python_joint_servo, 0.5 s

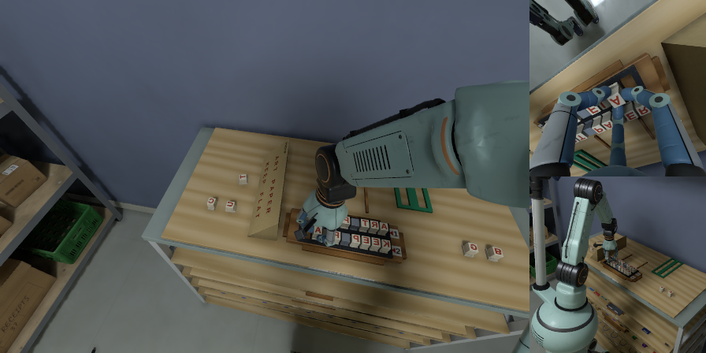R joints -23 12 122 -6 37 -2, 346 151 927, 1 1 -100, 88 47 1, 19, tips 0 -19 146, 12 7 145, -16 10 146. Torso joints 248. Base. Camera 48 225 1489, 61 12 -78, 20 -98 0
arm.servo_j([-0.396, 0.204, 2.135, -0.097, 0.650, -0.026])
arm.gripper.move(0.019)
arm.move_thumb(0.000, -0.019, 0.146)
arm.move_index(0.012, 0.007, 0.145)
arm.move_middle(-0.016, 0.010, 0.146)
torso.move(0.248)
base.move(0.000, 0.000, 0.000)

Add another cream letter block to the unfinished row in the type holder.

arm.servo_j([-0.394, 0.224, 2.141, -0.100, 0.623, -0.025])
arm.gripper.move(0.004)
arm.move_thumb(0.000, -0.011, 0.142)
arm.move_index(0.007, 0.004, 0.142)
arm.move_middle(-0.007, 0.000, 0.141)
